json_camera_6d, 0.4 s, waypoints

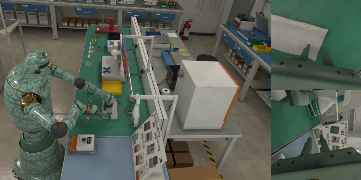R -223 200 1641, 81 41 42, 58 -69 -44, 27. L -214 211 1870, -5 74 67, 10 67 -73, 38. Base. Camera 2107, 9 -81 -58
{"right": {"position": [-0.223, 0.200, 1.641], "rotation": [-0.110, -0.601, 0.791, 0.575, -0.688, -0.443], "gripper": 0.027}, "left": {"position": [-0.214, 0.211, 1.870], "rotation": [0.993, -0.030, 0.110, 0.102, 0.672, -0.734], "gripper": 0.038}, "base": [0.000, 0.000, 0.000]}

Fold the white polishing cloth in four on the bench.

{"right": {"position": [-0.223, 0.200, 1.641], "rotation": [-0.111, -0.601, 0.791, 0.575, -0.688, -0.442], "gripper": 0.027}, "left": {"position": [-0.214, 0.219, 1.874], "rotation": [0.994, -0.033, 0.109, 0.103, 0.669, -0.736], "gripper": 0.041}, "base": [0.000, 0.000, 0.000]}
